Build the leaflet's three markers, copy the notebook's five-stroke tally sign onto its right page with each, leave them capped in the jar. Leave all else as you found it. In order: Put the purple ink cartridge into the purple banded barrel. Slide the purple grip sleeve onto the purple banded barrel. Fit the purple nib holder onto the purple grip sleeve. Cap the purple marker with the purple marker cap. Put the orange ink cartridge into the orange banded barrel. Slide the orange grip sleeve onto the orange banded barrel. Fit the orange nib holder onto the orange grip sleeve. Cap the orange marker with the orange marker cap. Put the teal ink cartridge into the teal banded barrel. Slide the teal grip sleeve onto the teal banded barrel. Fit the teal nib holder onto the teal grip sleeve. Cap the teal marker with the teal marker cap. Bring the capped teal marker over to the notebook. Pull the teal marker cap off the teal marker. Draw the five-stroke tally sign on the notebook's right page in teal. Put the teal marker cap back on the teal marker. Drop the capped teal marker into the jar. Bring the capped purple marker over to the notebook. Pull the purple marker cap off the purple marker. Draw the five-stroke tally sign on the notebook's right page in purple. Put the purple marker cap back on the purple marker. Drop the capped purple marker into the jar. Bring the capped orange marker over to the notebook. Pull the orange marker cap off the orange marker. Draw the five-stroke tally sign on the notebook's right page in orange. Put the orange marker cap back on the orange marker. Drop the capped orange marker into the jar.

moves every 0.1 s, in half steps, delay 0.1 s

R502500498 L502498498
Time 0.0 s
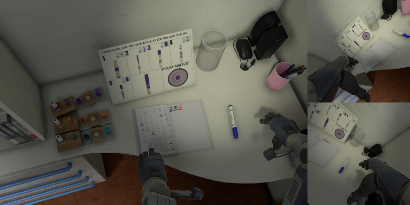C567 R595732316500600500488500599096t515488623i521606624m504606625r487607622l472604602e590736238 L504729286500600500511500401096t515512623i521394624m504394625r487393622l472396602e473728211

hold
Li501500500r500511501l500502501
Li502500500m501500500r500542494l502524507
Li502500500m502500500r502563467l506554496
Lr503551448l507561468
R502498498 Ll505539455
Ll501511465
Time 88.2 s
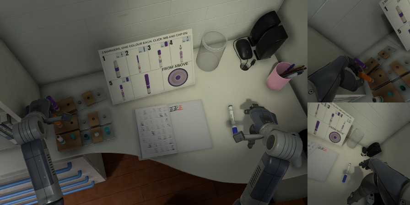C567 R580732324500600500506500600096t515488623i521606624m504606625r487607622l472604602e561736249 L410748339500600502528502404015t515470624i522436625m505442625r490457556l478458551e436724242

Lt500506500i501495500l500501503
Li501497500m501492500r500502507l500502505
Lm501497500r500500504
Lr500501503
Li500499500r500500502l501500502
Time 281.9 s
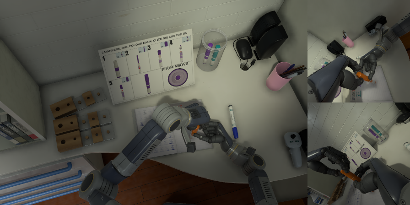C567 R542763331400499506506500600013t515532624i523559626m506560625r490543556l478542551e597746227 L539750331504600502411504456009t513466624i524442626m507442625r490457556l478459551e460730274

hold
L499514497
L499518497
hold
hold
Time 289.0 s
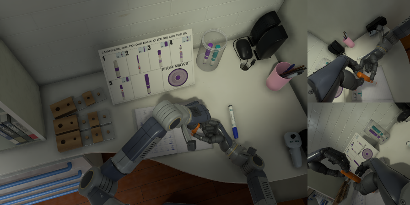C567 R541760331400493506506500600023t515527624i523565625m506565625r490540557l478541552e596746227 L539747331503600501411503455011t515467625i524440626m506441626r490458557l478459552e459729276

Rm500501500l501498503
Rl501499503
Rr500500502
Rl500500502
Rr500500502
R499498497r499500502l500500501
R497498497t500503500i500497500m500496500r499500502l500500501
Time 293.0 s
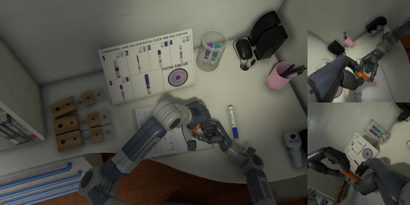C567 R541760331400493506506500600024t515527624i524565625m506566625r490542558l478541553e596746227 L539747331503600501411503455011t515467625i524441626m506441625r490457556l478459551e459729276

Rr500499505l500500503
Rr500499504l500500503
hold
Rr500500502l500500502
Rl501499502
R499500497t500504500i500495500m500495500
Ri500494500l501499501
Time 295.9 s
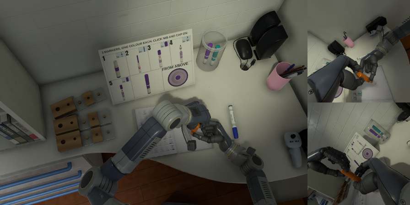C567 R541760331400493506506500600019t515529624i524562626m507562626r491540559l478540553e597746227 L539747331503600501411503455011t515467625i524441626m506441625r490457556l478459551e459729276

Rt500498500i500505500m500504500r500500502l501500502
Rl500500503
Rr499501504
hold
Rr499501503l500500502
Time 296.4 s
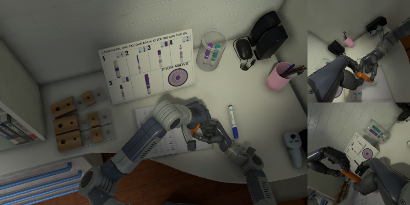C567 R541760331400493506506500600026t515526624i524568626m507567626r490540562l478540556e597746227 L539747331503600501411503455011t515467625i524441626m506441625r490457556l478459551e459729276

Rr500500502
Rr500500502
Rr500500502l500500502
hold
Rl501500501
R501496496l501500501
R502496494t500505500i500494500m500494500
hold
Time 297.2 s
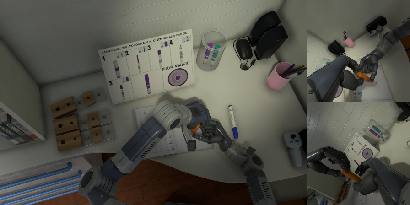C567 R541760331400493506506500600026t515526624i524568626m507567626r490541566l479539559e596746227 L539747331503600501411503455011t515467625i524441626m506441625r490457556l478459551e459729276

Rt500505500i500494500m500494500
Rt500504500i500494500m500494500
Rt500499500i500494500m500499500
Rt501503499i499498499m500498499
Rt501509497i499497498m499496497r500500499l500500499
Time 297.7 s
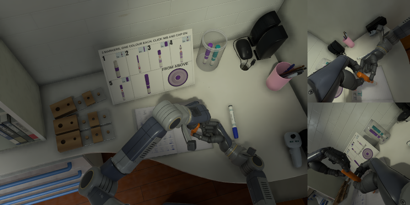C567 R541760330400493506506500600016t515530625i525560626m507560626r490541566l479539560e595746227 L539747331503600501411503455011t515467625i524441626m506441625r490457556l478459551e459729276

Rt501515496i498495498m499494497r500500497l500500497
Ri499494498l501500497
Rm500494498r500500497
Ri499493498r500500497l501501498
Rl500500498
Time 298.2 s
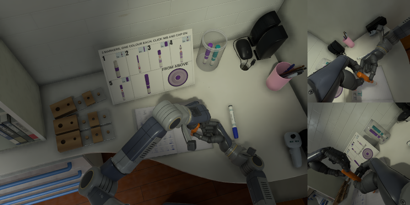C567 R541760330400493506506500600013t515532624i524560626m506560625r490540563l479539557e595746227 L539747331503600501411503455011t515467625i524441626m506441625r490457556l478459551e459729276

Rr500500497l500500498
Rr500500497l500500498
hold
Rr500501497l500501498
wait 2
Rt500506499i499497499m500497499
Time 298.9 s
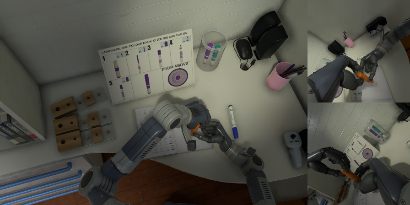C567 R541760330400493506506500600013t515532624i524560626m507560625r490541557l478541552e595746227 L539747331503600501411503455011t515467625i524441626m506441625r490457556l478459551e459729276

Rt500501500i500499500m500499500r500499501l500500501
Rt500499500i500502500m500502500
Rt500498500i500503500m500503500
Rt500497500i500504500m500504500
Rt500495500i500505500m500506500r500500502l500500501
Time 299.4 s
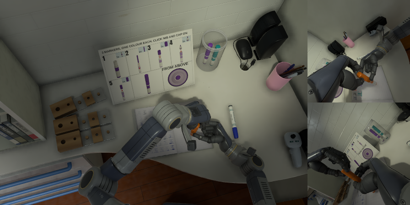C567 R541760330400493506506500600019t515529625i524563626m507563626r490540558l478541553e595746227 L539747331503600501411503455011t515467625i524441626m506441625r490457556l478459551e459729276

Rt500498500r500500504l501498503
Rr500499504l500499503
Rr500500502
Rr500500502l500500502
R499500497m500499500r500500502
R497500497501500504500l501500502
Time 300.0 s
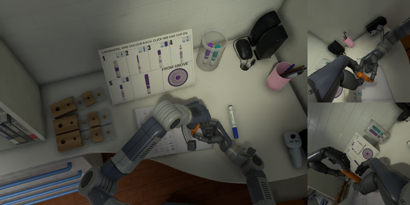C567 R541760330400493506506500600026t515527625i524567626m507568626r490540562l478540556e595746227 L539747331503600501411503455011t515467625i524441626m506441625r490457556l478459551e459729276

Rt500506500i500493500m500494500r500501503l501500503
hold
Ri500493500m500494500
Rt500500499i500497499m500494499
Rt500502499i499497499m500498499
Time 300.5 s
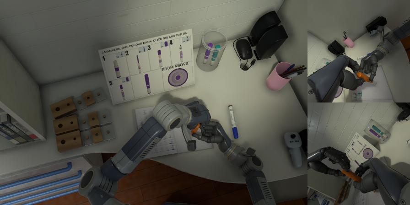C567 R540760330401491506506500600016t515531625i524562626m507562626r490541566l479539560e596746227 L539747331503600501411503455011t515467625i524441626m506441625r490457556l478459551e459729276

Rt501508498i499495499m499498499r500500499l500500499
Rt501514496i499494498m499497498r500500497l500500497
Rt501516496i499492498m499495498
Rt501514496i499492497m500494497r500500497l501500497
Rr500500497l501500498
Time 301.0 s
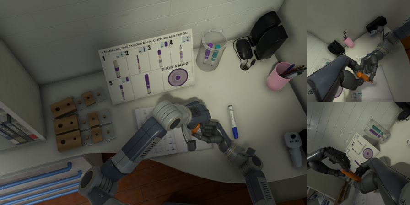C567 R540760330401491506506500600014t515532624i524560626m506561626r490541564l479539558e596746227 L539747331503600501411503455011t515467625i524441626m506441625r490457556l478459551e459729276

Rl501500498
Rr499500497l500500498
hold
Rr500500497l500500498
hold
Rr500501498l500501498
hold
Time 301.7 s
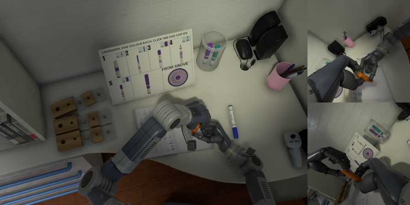C567 R540760330401491506506500600013t515532624i524560626m507561625r490541557l479540552e596746227 L539747331503600501411503455011t515467625i524441626m506441625r490457556l478459551e459729276

hold
Rt502519493i498489496m499491496r500501499l500501499 Lt502483495i498512496m500505497
Rt503523491i497487495m499489495 Lt503476491i497516494m500509495
Rt503524491i497486495r500501499l500501499 L501494498t503476491
Rr499501499 L501492498t504476491m500508496
L501492498
hold
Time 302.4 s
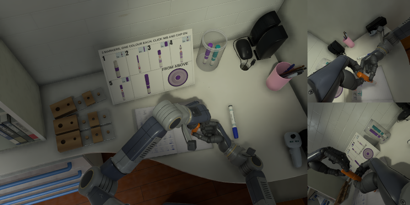C567 R540760330401491506506500600013t515533624i524560626m506560625r490542556l478542551e596746227 L539746331503600501411503455010t514466624i524441626m506442625r490457556l478459551e459728276

hold
hold
L501492498
L501490498
hold
R501504498500502500500t500523491r500501500
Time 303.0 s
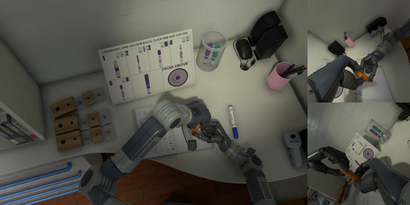C567 R540759330401491505505500600013t516533624i524560626m506560625r489542556l478542551e596746227 L539745331503600501411503455010t514466625i524441626m506442625r490457556l478459551e459728277

hold
hold
L501490498
L501488498
hold
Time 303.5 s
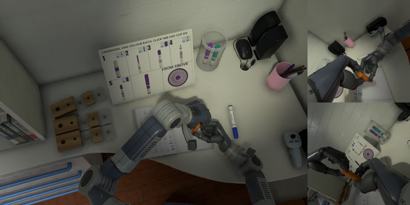C567 R540760331401491506506500600012t515533624i524560626m506560625r490543556l478542551e596746227 L539745331504600501411504455010t514466625i524441626m506442625r490457556l478459551e459728277

hold
L501500498
hold
hold
Rt504520493i498488496 L501484498t504479492i497515494m499506497
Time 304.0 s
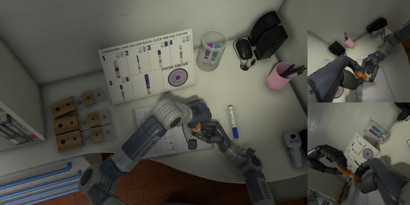C567 R540760331401491506506500600012t513533624i524560626m506561625r490543556l478542551e596746227 L539744331503600501411503455010t514466624i524441626m506442625r490457556l478459551e459727278

Rt503518494i498489496m500490496 L501470498t504480493i497514495m500505498e494482519
Rt503517494i498490496m500491496 L503466499t504482494
Rt503516495m499492497 L503470499t504483494i496513495m500505498
Ri499491497 L501478498t504484495m500504498
Rt503515495 L501488498i497513495
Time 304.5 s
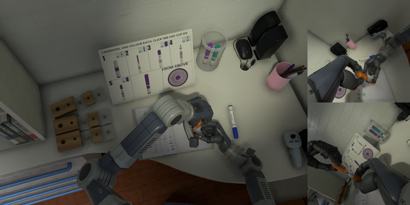C567 R540760331401491506506500600013t514532624i523560625m507561625r490543556l478542551e596746227 L539737331503600501411503455010t515466624i525441626m506442625r490457556l478459551e459724282

Rm500493497 Lt503485495
Rt502515496 Li498512495m500503499
hold
hold
hold
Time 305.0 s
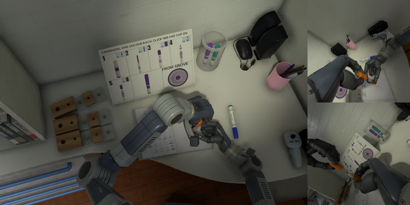C567 R540760331401491506506500600013t514532624i524560626m506561625r490543556l478542551e596746227 L540736331503600501411503455010t515467625i525441626m506442625r490457556l478459551e459723283

hold
hold
R501496504500494487500i498492497 L479484512
R503494511501488471500e566496529 L458470526
R506492521500482456500 L444460536
R506492527502480444500 L442458540
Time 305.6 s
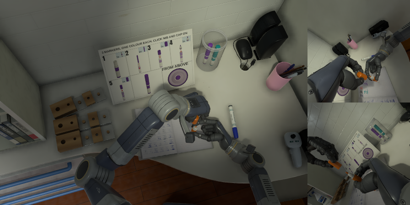C567 R540760332400501502502499600013t514532624i524560625m506561625r490543556l478542551e603746230 L535733334503600501411503455010t515467625i525441626m506441625r490457556l478459551e457721283

R502488532505476436500 L451464534
R501488534508476433500e617422628 L465476522
R501488534512476432500 L479486512
R500488532517476436500 L490490505
R498488531520476435500
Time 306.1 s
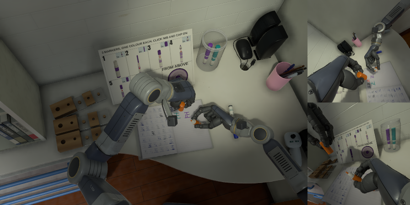C567 R542760340420557483479500598013t514532624i524560625m506561625r490543556l478542551e633730259 L524725342503600501410503456010t515466625i525441626m506441625r490457556l478459551e453716286

R497490528522476436500 L499498497
R497492528523476436500e485414594
R497494528526476435500e471418585
R497496528529476438500e461430573
R496500526533474439500
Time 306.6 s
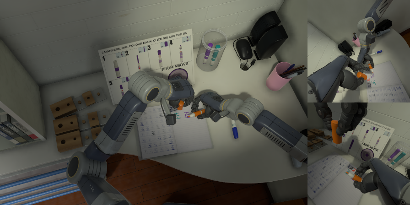C567 R543759349472595486456500590013t514532624i524560625m506561625r490543556l478542551e633706285 L523725343503600501411503455010t515466625i525441626m506441625r490457556l478459551e452716286

R497506522538474443500
R497514516544474445500
R496522511545474448500t503515495 Lt504485495
R498524512545474448500e453496520
R500528513546476450500e453502516
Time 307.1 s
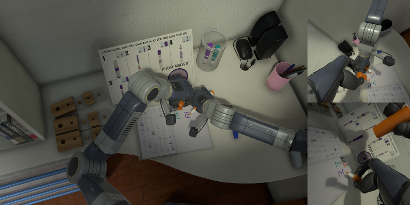C567 R544763357528592527433499574013t514532624i524560625m506561625r490543556l478542551e618697298 L523725343503600501411503455010t515466624i525441626m506442625r490457556l478459551e452716286

R500528513549476453500e457512509
R501528511548476459500e463520502
R501526509543478466500e466524499
R502518507534484473500
R501512503523488482500
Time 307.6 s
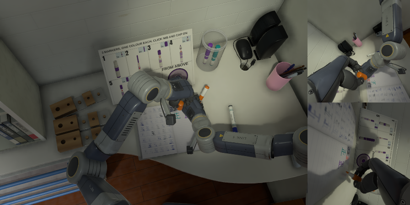C567 R545769362547560565419500559013t515532624i524560625m506561625r490543556l478542551e610700299 L523725343503600501411503455010t515466624i525441626m506442625r490457556l478459551e452716286

R502504501511494491500
R502500501505498497500
hold
hold
hold
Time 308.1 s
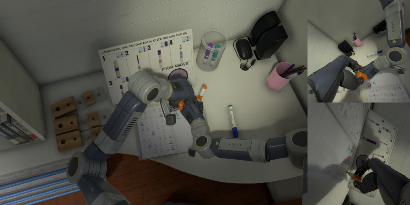C567 R545770363548548573416500555013t515532624i524560625m506561625r490543556l478542551e608702298 L523725343503600501411503455010t515466624i525441626m506442625r490457556l478459551e452716286

hold
R503498499
hold
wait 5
R504506499
R508512501500502500500
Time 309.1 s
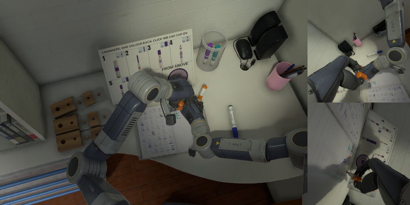C567 R545771363548548573416500555013t515532624i524560625m506561625r490543556l478542551e608702298 L523725343503600501411503455010t515466624i525441626m506442625r490457556l478459551e452716286

R509514503
R507512504
R503508503
hold
hold
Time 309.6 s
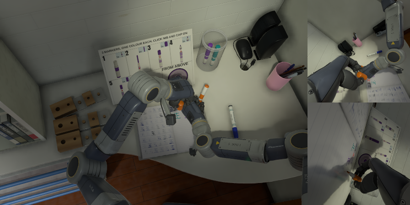C567 R546773364549548573417500556013t514532624i524560625m506561625r490543556l478542551e607704298 L523725343503600501411503455010t515466624i525441626m506442625r490457556l478459551e452716286

hold
hold
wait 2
R513498500
R523498501
R527498503
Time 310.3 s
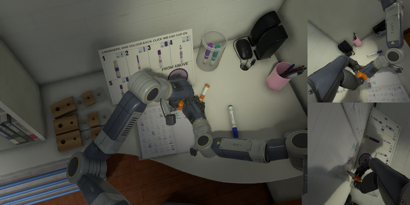C567 R548773364549548573417500555013t514532624i524560625m506561625r490543556l478542551e608704298 L523725343503600501411503455010t515466624i525441626m506442625r490457556l478459551e452716286

R523498501e515490501
R512492496
R501488492
hold
R499496497
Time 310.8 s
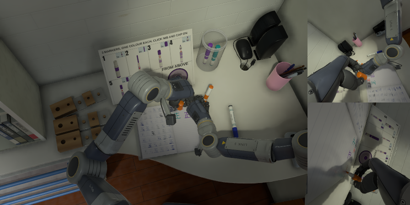C567 R551772364549548573417500555013t514532624i524560625m506561625r490543556l478542551e612702297 L523725343503600501411503455010t515466624i525441626m506442625r490457556l478459551e452716286

hold
hold
hold
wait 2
R491498495
R484498492
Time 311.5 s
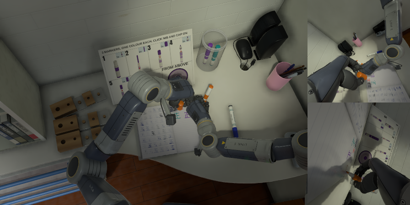C567 R551772364549548573417500556013t514532624i524560625m506561625r490543556l478542551e612702298 L523725343503600501411503455010t515466624i525441626m506442625r490457556l478459551e452716286

R488504498
R501510504
hold
R503502497
R503500486
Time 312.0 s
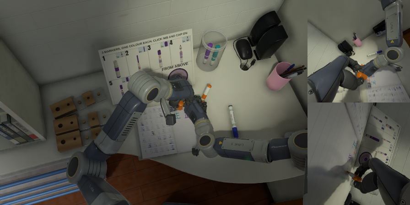C567 R549773364549548573417500556013t514532624i524560625m506561625r490543556l478542551e610703297 L523725343503600501411503455010t515466624i525441626m506442625r490457556l478459551e452716286

R504500476
R505500472
R504498474
R501494479
R497490489
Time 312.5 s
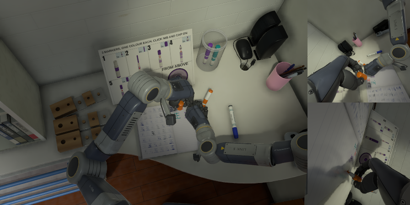C567 R550773358549548573417500555013t514532624i524560625m506561625r490543556l478542551e612704296 L523725343503600501411503455010t515466624i525441626m506442625r490457556l478459551e452716286

R496490505e494490506
R497494522
R499504521
R503510511
R505506504
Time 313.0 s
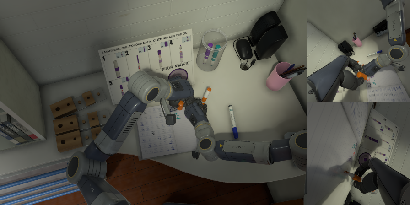C567 R549773362549548573417500556013t514532624i524560625m506561625r490543556l478542551e611703297 L523725343503600501411503455010t515466624i525441626m506442625r490457556l478459551e452716286

R504502499i499493498
R511500499
R517498499
R512492496
R501488492
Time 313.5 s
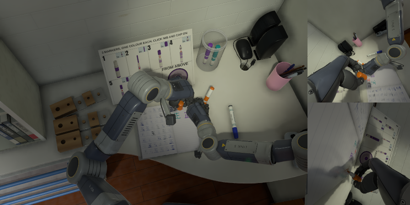C567 R552773362549548573417500555013t515532624i524560626m506561625r490543556l478542551e613703297 L523725343503600501411503455010t515466624i525441626m506442625r490457556l478459551e452716286

R482490492
R470496496
R480504502
R499510504
R505506504e497496503
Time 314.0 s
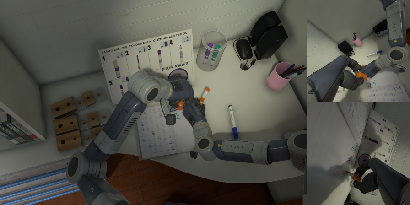C567 R547773362549548573417500556013t515532624i524560626m506561625r490543556l478542551e609704297 L523725343503600501411503455010t515466624i525441626m506442625r490457556l478459551e452716286

R503502499
R501500490
R503500484
R504500480
R504498480
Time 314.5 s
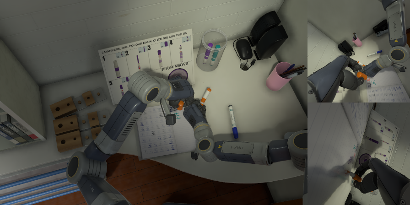C567 R548773360549548573417500555013t515532624i524560626m506561625r490543556l478542551e610704297 L523725343503600501411503455010t515466624i525441626m506442625r490457556l478459551e452716286

R499494483
R496488488
R492490493
R490496499
R496504505
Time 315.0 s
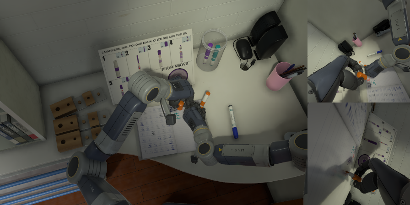C567 R547772357549548573417500555013t515532624i524560626m506561625r490543556l478542551e610704297 L523725343503600501411503455010t515466624i525441626m506442625r490457556l478459551e452716286

R504508508
R503506503
R504502499
R509500499
R517500499
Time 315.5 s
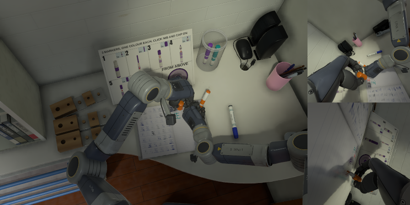C567 R547773358549548573417500555013t515532624i524561626m506561625r490543556l478542551e609705297 L523725343503600501411503455010t515466624i525441626m506442625r490457556l478459551e452716286

R520498503
R520498503
R520498503e513490500
R519498500
R508494494
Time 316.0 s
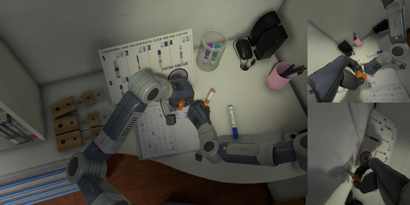C567 R552773359549548573417500555013t515532624i524560626m506561625r490543556l478542551e613704296 L523725343503600501411503455010t515466624i525441626m506442625r490457556l478459551e452716286

R499490491
R498490493
hold
hold
Rt501514496i499491498
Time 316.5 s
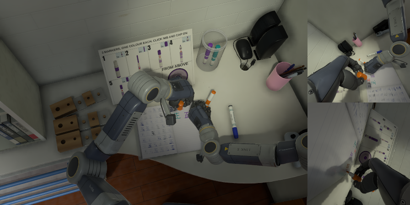C567 R552772358549548573417500555013t515532624i524561626m506561625r490543556l478542551e615703296 L523725343503600501411503455010t515466624i525441626m506442625r490457556l478459551e452716286

hold
hold
hold
hold
R501492498
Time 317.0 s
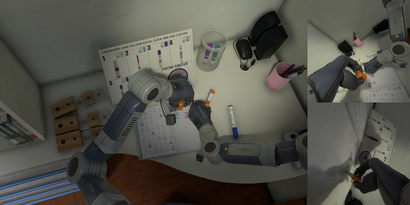C567 R552772358549548573417500555013t514532624i525560626m507561625r490543556l478542551e615703296 L523725343503600501411503455010t515466624i525441626m506442625r490457556l478459551e452716286

R501484498497500501500
R499478496485508512500
R498478493472516522500
R496474488458522532500e522474503
R494472485451524538500e527470503
